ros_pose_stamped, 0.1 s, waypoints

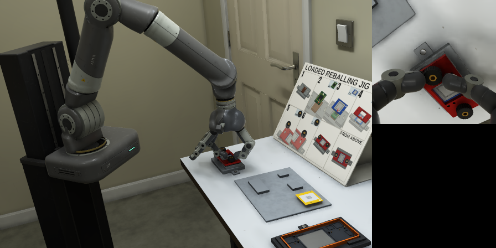R 497 185 47, 0 0 -100, -99 -11 0, 20, tips 0 -23 158, 30 122 160, 0 20 160, -30 124 157. Base. Camera 1036 -916 644, -50 79 -35, 86 49 -13
pose: {position: {x: 0.4972, y: 0.1846, z: 0.0471}, orientation: {x: -0.747, y: 0.665, z: -0.001, w: 0.001}}
gripper: {position: 0.0199}
thumb: {thumb_x: 0.0000, thumb_y: -0.0229, thumb_z: 0.1582}
index: {index_x: 0.0303, index_y: 0.1215, index_z: 0.1598}
middle: {middle_x: 0.0000, middle_y: 0.0203, middle_z: 0.1599}
ring: {ring_x: -0.0303, ring_y: 0.1244, ring_z: 0.1569}
base: {forward: 0.0000, left: 0.0000, turn_left: 0.000}

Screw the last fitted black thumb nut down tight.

pose: {position: {x: 0.4977, y: 0.1857, z: 0.0473}, orientation: {x: -0.746, y: 0.666, z: -0.001, w: 0.001}}
gripper: {position: 0.0132}
thumb: {thumb_x: 0.0000, thumb_y: -0.0196, thumb_z: 0.1582}
index: {index_x: 0.0303, index_y: 0.1252, index_z: 0.1564}
middle: {middle_x: 0.0000, middle_y: 0.0169, middle_z: 0.1599}
ring: {ring_x: -0.0303, ring_y: 0.1229, ring_z: 0.1583}
base: {forward: -0.0005, left: 0.0000, turn_left: 0.000}
